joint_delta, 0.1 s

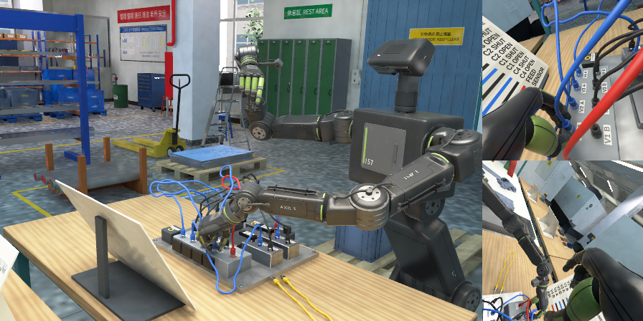R joints 76 56 -18 101 114 -96 -16, 401 -246 476, 19 30 -94, 32 88 35, 48, tips 15 4 125, 15 90 125, 6 43 75, -10 40 66, -21 39 60. L joints 68 0 -72 52 73 -49 6, 581 -138 86, -16 -23 -96, -73 68 -4, 13, tips 15 -33 124, 25 -64 126, 6 -59 123, -10 -43 56, -22 -42 51. Torso joints 454. Base. Camera 1086 925 612, -47 -85 -23, -88 47 3

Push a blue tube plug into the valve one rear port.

Rt500500500i500499500m500500500r500501500l500500500 L500500500500500500500504t500502500i499500500m500496501r500503503l500501502 B500500500
